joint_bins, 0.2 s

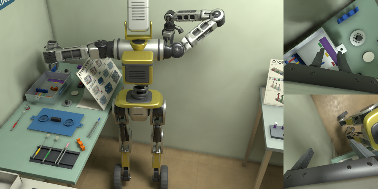R joints 149 54 -118 140 -53 81 4, 249 -180 1134, 0 0 -100, -94 34 0, 110. L joints 96 107 -110 93 -102 66 23, 273 636 926, 13 19 -97, 55 -83 -9, 38. Torso joints 463. Base. Camera -1548 -123 2105, 79 6 -61, 6 -100 -1

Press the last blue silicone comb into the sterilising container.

128 128 128 128 128 128 128 255 123 101 121 98 142 110 73 88 128 128 128 128
